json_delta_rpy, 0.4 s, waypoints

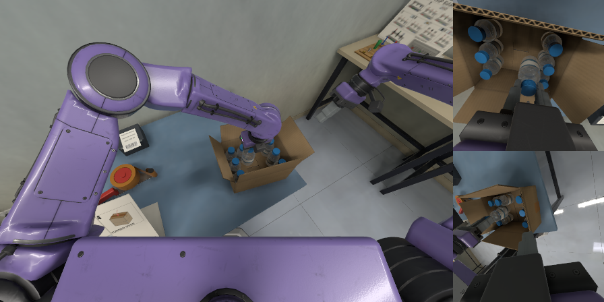R 519 -335 293, -13 46 -88, 24 -85 -48, 0. L 450 -91 201, 19 6 -98, -27 96 0, 30. Base. Head 0 60. Camera 116 0 758, 50 0 -87, 0 -100 0

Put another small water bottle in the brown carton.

{"right": {"position": {"x": 0.3, "y": -0.2, "z": -0.2}, "rotation": {"roll": 0.2, "pitch": -0.1, "yaw": 0.5}}, "left": {"position": {"x": -0.2, "y": 0.3, "z": -80.5}, "rotation": {"roll": -0.1, "pitch": -0.1, "yaw": 0.3}, "grip": 0.19}, "base": {"forward": 0.1, "left": 0.0, "turn_left": -0.1}}
